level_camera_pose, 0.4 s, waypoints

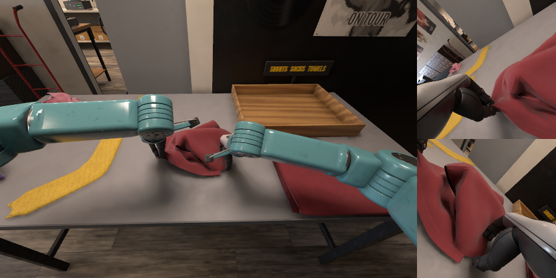R 60 437 362, 0 100 1, -9 -1 100, 48, tips 15 16 124, 21 78 125, 4 78 125. L -154 377 347, 0 100 0, 62 0 -78, 0, tips 16 -37 125, 22 -50 126, 5 -47 125. Base. Head 0 43. Camera 1277, 0 68 73, 100 0 0
R515609341500600501491499600048t500500500i500500500m500500500 L462594337500600500562500422000t500500500i500500500m500500500 B500500500 E500500

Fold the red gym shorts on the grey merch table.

R515610340500600501491499600049t500499500i500501500 Lt504466483i496523488m500511493
